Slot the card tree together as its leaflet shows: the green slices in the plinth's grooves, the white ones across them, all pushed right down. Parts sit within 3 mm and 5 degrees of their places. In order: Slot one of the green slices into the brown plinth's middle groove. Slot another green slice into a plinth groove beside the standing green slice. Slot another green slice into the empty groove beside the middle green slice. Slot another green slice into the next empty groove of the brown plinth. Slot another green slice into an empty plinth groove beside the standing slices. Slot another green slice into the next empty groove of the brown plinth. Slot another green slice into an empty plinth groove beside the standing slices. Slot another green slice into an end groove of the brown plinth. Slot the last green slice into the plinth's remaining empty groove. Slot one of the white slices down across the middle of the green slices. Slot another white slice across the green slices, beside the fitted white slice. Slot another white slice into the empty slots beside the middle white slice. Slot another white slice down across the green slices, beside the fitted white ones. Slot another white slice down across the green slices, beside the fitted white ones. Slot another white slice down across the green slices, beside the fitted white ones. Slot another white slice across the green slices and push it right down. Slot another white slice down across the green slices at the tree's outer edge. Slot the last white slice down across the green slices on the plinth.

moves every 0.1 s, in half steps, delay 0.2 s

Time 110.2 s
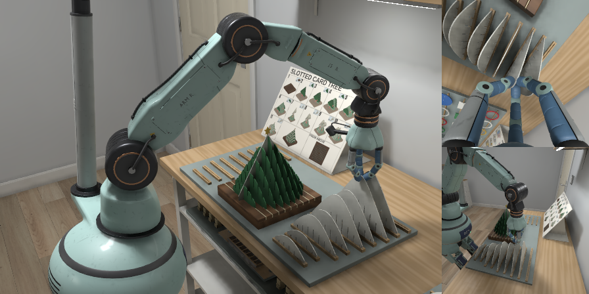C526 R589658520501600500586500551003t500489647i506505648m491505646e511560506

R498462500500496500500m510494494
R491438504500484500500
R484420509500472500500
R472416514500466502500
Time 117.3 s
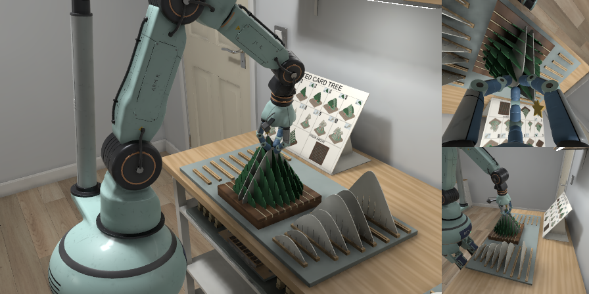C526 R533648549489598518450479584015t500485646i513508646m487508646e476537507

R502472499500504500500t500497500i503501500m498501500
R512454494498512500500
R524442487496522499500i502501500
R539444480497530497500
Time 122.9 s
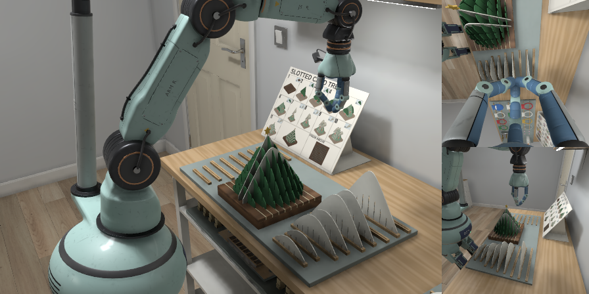C526 R570613542498600501599502486000t500492646i507503646m493504646e491544510

R452446528501534502500m504498498
R447450527501534502500t500503499i496498498
R440452527501536502500
R436454526501536502500
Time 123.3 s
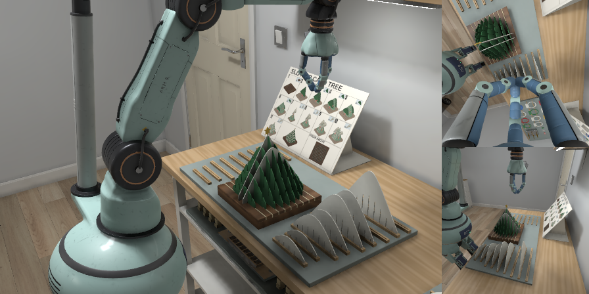C526 R559601548496600502592504460000t500492646i507504646m494504646e483540509

R433458524501534502500
R427464524501536502500
R420474525501536502500m505497498
R422496525501532502500
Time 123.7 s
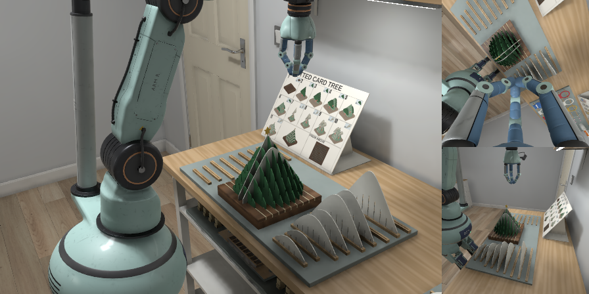C526 R544592554496600504577505437000t500492646i507504646m493504646e472535506

R431520523501530502500
R449546517501526502500
R467564511501524502500
R482562506501520502500
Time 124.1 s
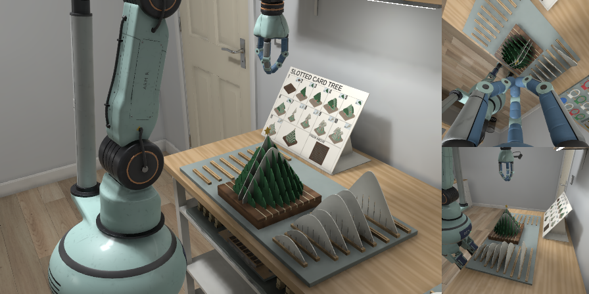C526 R529596559496600506561507421000t500492646i507504646m494504647e463532502

R493548503501514502500
R498536501500508500500
R500528500500506500500
R498514500
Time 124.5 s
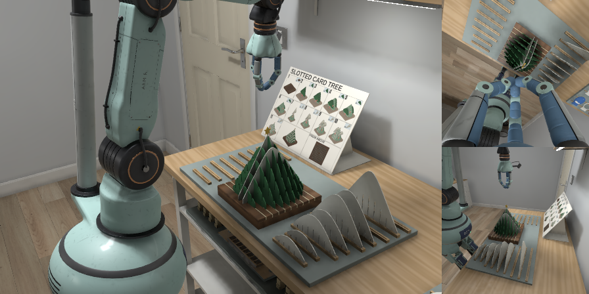C526 R526607560496600507552508415000t500492646i507504646m494504647e462532502

R500504500
hold
hold
R512478494500492500500
R527458488500484500500t500500499i499500499m501499498
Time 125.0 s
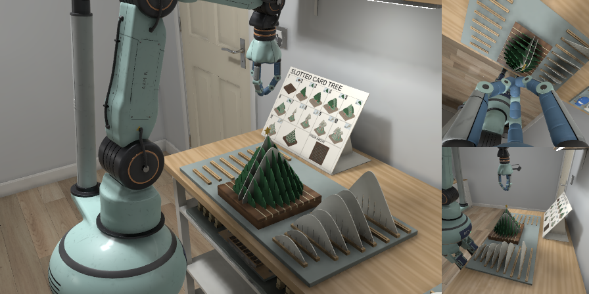C526 R526609560496600507550508414000t500492646i507504646m494504647e462532502

R551456475499476498500t500495500i504503500m495503500
R572464465499468498500t500491500i508505500m492505500
R579480461498464500500m492505500
R576498462498464500500
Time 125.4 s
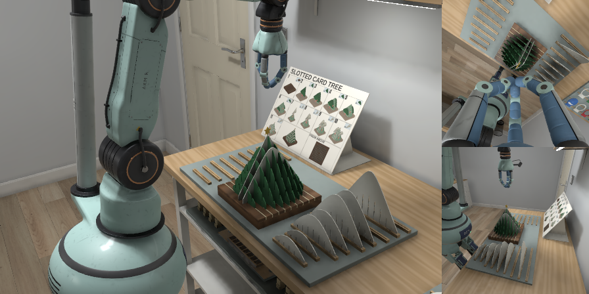C526 R534601556496600506562507422004t500489646i508505646m492505646e467533504

R572514465499464498500
R565524466499464498500
R559530468499466498500
R556534472499464496500
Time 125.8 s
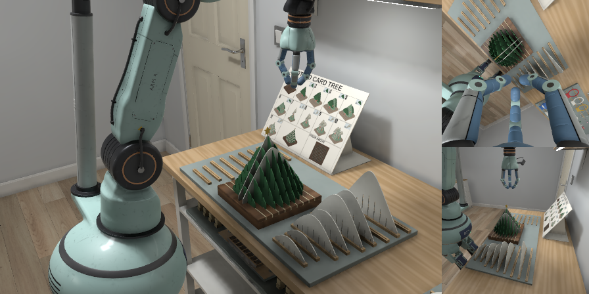C526 R551601548495600504581506442018t500483646i515509646m485509646e477537507

R553538473499464496500
R551540473499464498500
R551542475499464498500
R551544477499464496500
